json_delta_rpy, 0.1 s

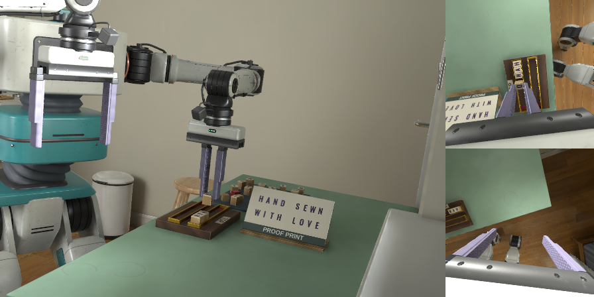R 417 -141 227, 0 0 -100, 0 -100 0, 128. L 414 227 86, 0 0 -100, -90 -43 0, 21. Base. Camera 1331 -632 418, -71 68 -17, 68 73 11

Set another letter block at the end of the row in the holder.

{"left": {"position": {"x": 0.2, "y": -0.3, "z": -2.5}, "grip": 0.00}}
